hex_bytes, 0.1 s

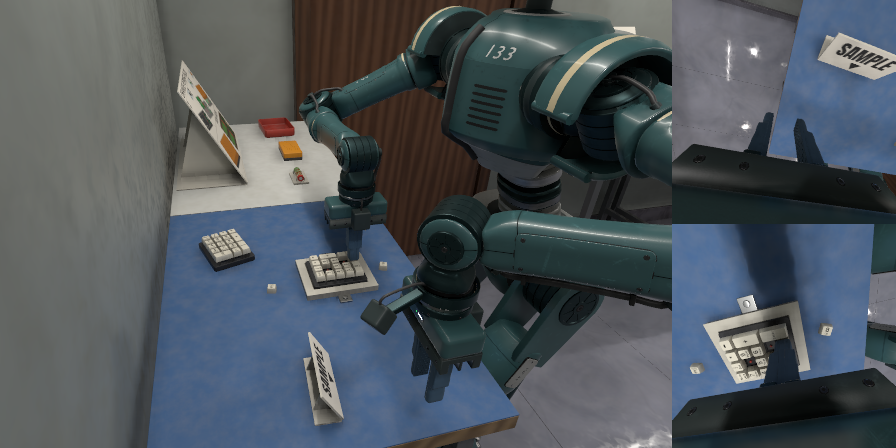R 47 495 744, 0 100 -1, 97 0 25, 0. L 122 432 377, 0 100 0, -26 0 97, 30. Base. Camera 540, 1 50 87, 100 -3 0

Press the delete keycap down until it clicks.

800800800800800800FFF800800800800800800BA2800800800
